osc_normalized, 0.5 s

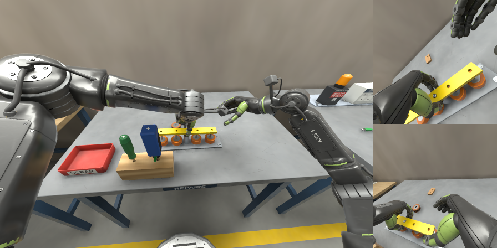R 504 -185 156, -3 74 -67, 100 4 0, 72, tips 15 3 125, 21 91 126, 4 91 125, -12 91 122, -28 92 108. L 500 -39 85, 1 9 -100, -100 0 -1, 26, tips 16 -26 124, 24 -67 125, 6 -67 125, -10 -43 56, -22 -42 51. Base. Head -4 41. Camera 107 -8 462, 76 -5 -65, -7 -100 0

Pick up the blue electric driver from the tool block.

[0.003, 0.011, 0.001, 0.000, 0.000, 0.000, -0.51, 0.000, 0.000, 0.000, 0.000, 0.000, 0.000, 0.000, 0.000, 0.000, 0.000, 0.000, 0.000, 0.000, 0.000, 0.000, 0.007, 0.017, -0.018, -0.012, 0.017, -0.001, 0.77, 0.000, 0.000, 0.000, 0.000, 0.000, 0.000, 0.000, 0.000, 0.000, 0.000, 0.000, 0.000, 0.000, 0.000, 0.000, 0.000, 0.000, 0.000, 0.000, 0.000]
